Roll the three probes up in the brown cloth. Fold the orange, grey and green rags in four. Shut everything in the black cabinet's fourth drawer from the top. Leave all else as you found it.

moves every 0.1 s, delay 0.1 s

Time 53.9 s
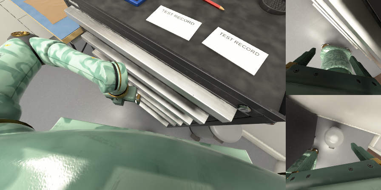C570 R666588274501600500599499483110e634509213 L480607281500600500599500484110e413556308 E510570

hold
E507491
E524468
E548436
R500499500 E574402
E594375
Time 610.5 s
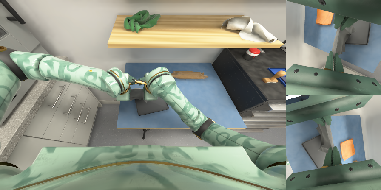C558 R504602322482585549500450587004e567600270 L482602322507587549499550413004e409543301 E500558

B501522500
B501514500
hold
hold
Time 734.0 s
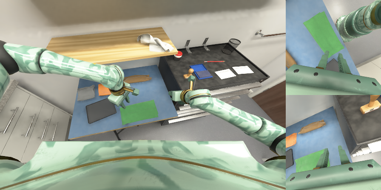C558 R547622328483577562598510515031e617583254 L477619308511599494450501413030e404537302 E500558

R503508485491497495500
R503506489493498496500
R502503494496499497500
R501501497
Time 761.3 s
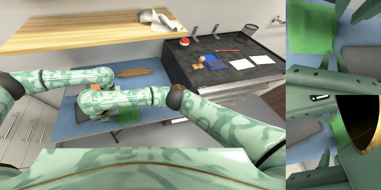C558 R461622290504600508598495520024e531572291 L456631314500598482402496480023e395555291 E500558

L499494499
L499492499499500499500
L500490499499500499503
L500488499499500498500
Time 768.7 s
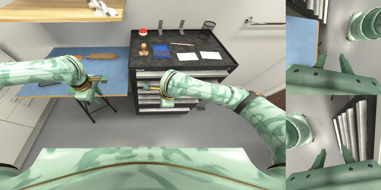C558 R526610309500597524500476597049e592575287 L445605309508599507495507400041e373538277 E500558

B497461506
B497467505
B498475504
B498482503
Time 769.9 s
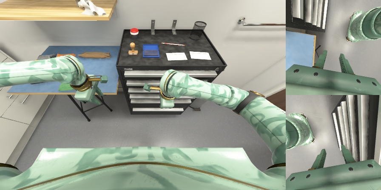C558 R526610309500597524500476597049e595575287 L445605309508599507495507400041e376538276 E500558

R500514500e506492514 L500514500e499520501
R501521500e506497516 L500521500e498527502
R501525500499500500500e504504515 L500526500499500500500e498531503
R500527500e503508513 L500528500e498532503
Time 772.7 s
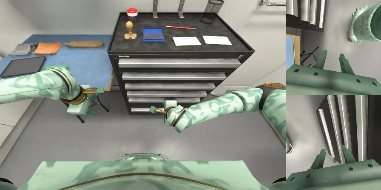C558 R533625304500583556500444583054e602564286 L444605295508599507494507400041e373546266 E500558

R511520515517500500500
R511520514517499500500
R511519513517499501500
R511518512517500501500e499512493
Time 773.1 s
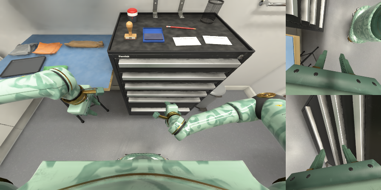C558 R537633311500566575499425566055e604570281 L444605295508599507494507400041e373546266 E500558

R511518512517500501500
R511517512516500500500
R512516512516500500500
R511514513516500500500
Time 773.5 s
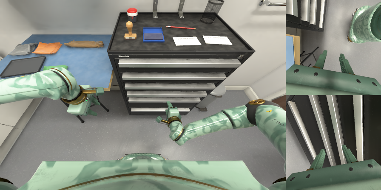C558 R542641316500547588500412547055e602575278 L444604295508599507494507400041e373546266 E500558

R510513514517500500500
R509512517517500500500e487514496
R509510520516500501500e485513498
R508508524516500501500e483513499
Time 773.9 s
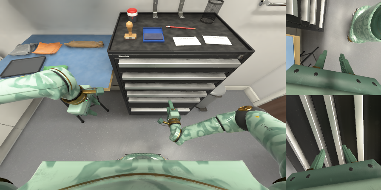C558 R546646323499523597500403523055e598582275 L444604295508599507494507400041e373546266 E500558

R507508526515500500500
R505505524512500500500
R504503518509500500500
R503501510
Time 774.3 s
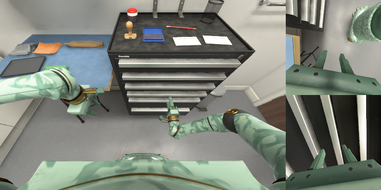C558 R549649333499503600500400503055e591588274 L444604295508599507494507400041e373546266 E500558

hold
hold
R500500500500500500500
hold
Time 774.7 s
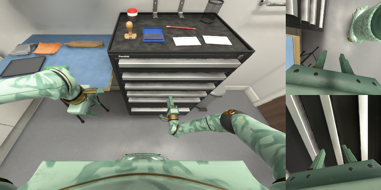C558 R549650335499501600500400501055e589589274 L444604295508599507494507400041e373546266 E500558

hold
hold
R500498501
R500496502
R500495503
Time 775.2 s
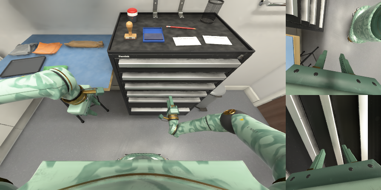C558 R549649335499501600500400501055e589589274 L444604295508599507494507400041e373546266 E500558

R500495504
R500495505501501501500
R500496505
R500497504
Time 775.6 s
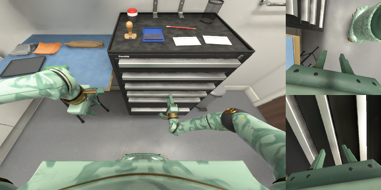C558 R549647337500500600500400500055e589588275 L444604295508599507494507400041e373546266 E500558

R500497505500500500497
R500498505
R500499505
R500499505
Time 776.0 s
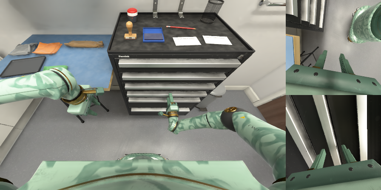C558 R549647339500500600501400500052e589587276 L444604295508599507494507400041e373546266 E500558

R500499506
R500499506
R500499505
R500500505
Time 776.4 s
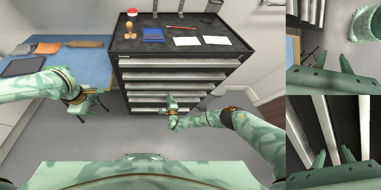C558 R549646342500500600501400500052e588586277 L444604295508599507494507400041e373546266 E500558

R500500506
R500499506
R500499505
R500499505
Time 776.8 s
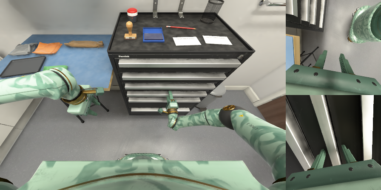C558 R549646345500500600501400500052e588586277 L444604295508599507494507400041e373546266 E500558

R500499506
R500500504e496498504
hold
hold
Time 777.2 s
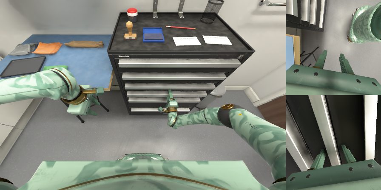C558 R549647346500500600500400500052e586586279 L444604295508599507494507400041e373546266 E500558

R500499500500500500460
R500499500500500500460
R500499500500500500460
R500498500501500500476
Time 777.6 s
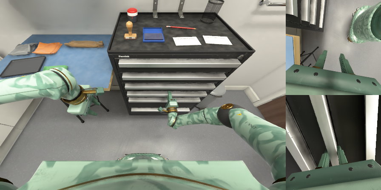C558 R549647346500500600500400500024e586586279 L444605295508599507494507400041e373546266 E500558

hold
hold
hold
hold
L500499499
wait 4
R500498499
R500498498
R500498496
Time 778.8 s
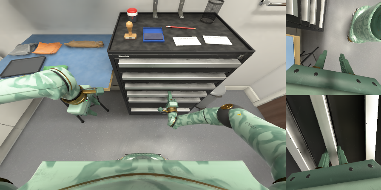C558 R549647346500500600500400500024e586586279 L444604295508599507494507400041e373545266 E500558

R500498495
R500498493
R500498491
R500498490
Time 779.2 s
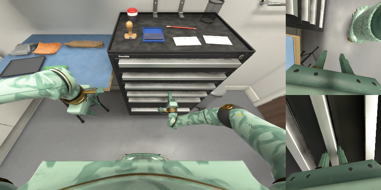C558 R549647346500500600500400500024e586586278 L444604294508599507494507400041e373545266 E500558

R500498488
R500498487
R500498487
R500498488
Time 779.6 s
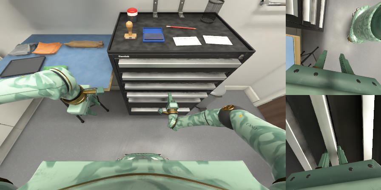C558 R549647343500500600500400500024e587586277 L444604294508599507494507400041e373545266 E500558

R500498489
R500498491
R500498492
R501498492
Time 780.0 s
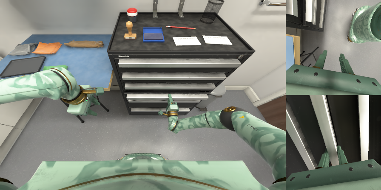C558 R549647340500500600500400500024e588587276 L444604295508599507494507400041e373545266 E500558

R501498492
hold
hold
hold
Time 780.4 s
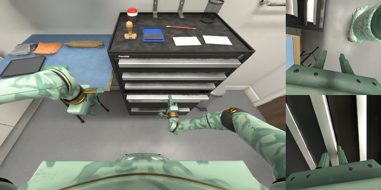C558 R549647338500500600500400500024e589587275 L444604295508599507494507400041e373545266 E500558

R500498498
R500498495
R501498492
R501498488
R501498484
R501498480
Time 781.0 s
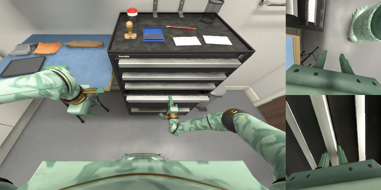C558 R549647336500500600500400500024e590588274 L444604295508599507494507400041e373545266 E500558

R501498477
R501498476
R501498475
R501498475
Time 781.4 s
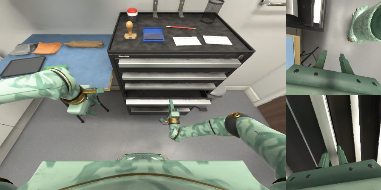C558 R549647327500500600500400500024e593589270 L444604295508599507494507400041e373545266 E500558

R502498475
R502498475
R502498474
R502498474
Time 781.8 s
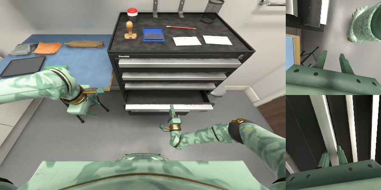C558 R549647318500500600500400500024e596592265 L444604295508599507494507400041e373545266 E500558

R502499475
R502499475
R502499474500501500500
R502499474
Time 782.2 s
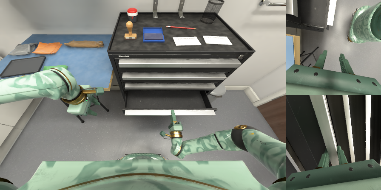C558 R549647308500499600500400499024e598594259 L444604295508599507494507400041e373545266 E500558

R502499474500501501500
R502499474
R502499475500501501500
R502499475
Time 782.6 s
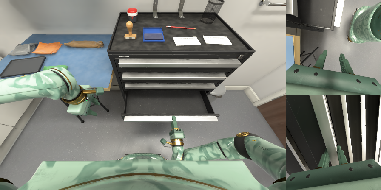C558 R549647298501500600499400500024e599596253 L444604295508599507494507400041e373545266 E500558

R501499476500501500500
R501499478
R501499481
R501499485
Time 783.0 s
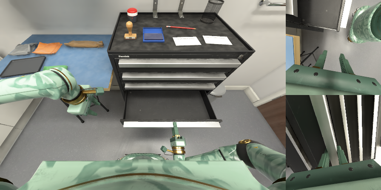C558 R549647289502500600499400500024e599598247 L444604295508599507494507400041e373545266 E500558

R501499489
R501499492
hold
hold
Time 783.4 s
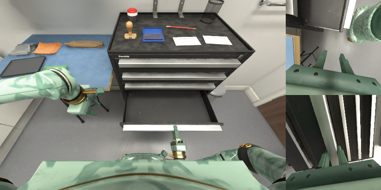C558 R549647284502500600499400500024e599599244 L444604295508599507494507400041e373545266 E500558

hold
R501499497
R501499494
R501499492
R501499491
R501499492
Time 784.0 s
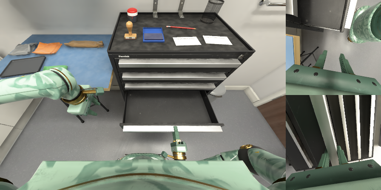C558 R549647283502500600499400500024e600599243 L444604295508599507494507400041e373545266 E500558

R501499492
R501499492
R501499491500501501500
R501499491
